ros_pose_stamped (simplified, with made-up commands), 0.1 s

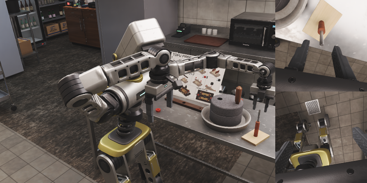R 302 -157 1260, 0 0 -100, 0 -100 0, 110. L 498 439 1039, 0 0 -100, 100 7 0, 42. Base. Camera 777 -842 1760, -58 68 -45, 78 62 -6
right_pose: {position: {x: 0.3022, y: -0.1572, z: 1.2604}, orientation: {x: 1.000, y: 0.000, z: 0.000, w: 0.000}}
right_gripper: {position: 0.1100}
left_pose: {position: {x: 0.4982, y: 0.4392, z: 1.0394}, orientation: {x: 0.681, y: 0.733, z: -0.001, w: 0.001}}
left_gripper: {position: 0.0424}
base: {forward: 0.0000, left: 0.0000, turn_left: 0.000}

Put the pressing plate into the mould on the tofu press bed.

right_pose: {position: {x: 0.3021, y: -0.1572, z: 1.2605}, orientation: {x: 1.000, y: 0.000, z: 0.000, w: 0.000}}
left_pose: {position: {x: 0.4978, y: 0.4434, z: 1.0244}, orientation: {x: 0.680, y: 0.733, z: 0.000, w: 0.001}}
base: {forward: -0.0002, left: 0.0000, turn_left: 0.000}
